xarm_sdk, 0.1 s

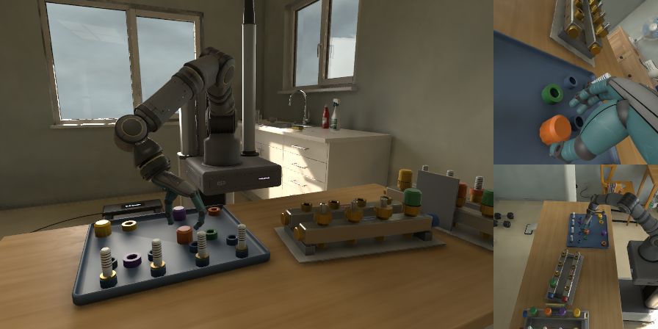R 459 -220 54, 0 0 -100, 63 78 0, 50, tips 12 8 104, 20 71 105, 5 71 105. Base. Camera 1050 -328 307, -90 39 -21, 39 92 0
arm.set_servo_cartesian([458.7, -220.2, 53.7, 179.8, -0.2, 140.9])
arm.set_gripper_position(532)
arm.move_thumb(12.4, 7.5, 104.5)
arm.move_index(20.1, 70.5, 105.1)
arm.move_middle(4.9, 70.7, 104.8)
base.move(0.0, 0.0, 0.0)

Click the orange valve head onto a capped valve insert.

arm.set_servo_cartesian([459.1, -219.5, 53.4, 179.8, -0.2, 140.8])
arm.set_gripper_position(531)
arm.move_thumb(12.5, 7.6, 104.5)
arm.move_index(19.5, 70.4, 105.0)
arm.move_middle(4.9, 70.8, 104.8)
base.move(0.1, 0.0, 0.0)
